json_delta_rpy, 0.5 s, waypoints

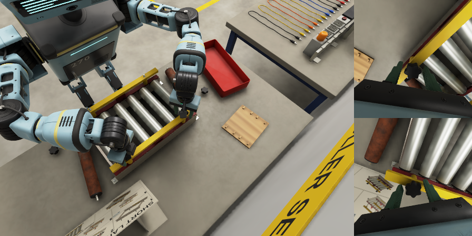R 615 -146 947, 0 -1 -100, -55 83 -1, 52. L 614 143 948, 1 1 -100, -87 -49 -1, 52. Base. Camera 922 -191 1716, -35 34 -87, 65 76 3

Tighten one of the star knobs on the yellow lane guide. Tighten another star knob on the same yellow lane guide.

{"right": {"position": {"x": -0.2, "y": 0.8, "z": -0.1}, "rotation": {"roll": 0.0, "pitch": 0.8, "yaw": 66.5}}, "left": {"position": {"x": -0.4, "y": -0.1, "z": -0.4}, "rotation": {"roll": -0.4, "pitch": -0.2, "yaw": 66.1}}, "base": {"forward": 0.2, "left": 0.1, "turn_left": 0.0}}
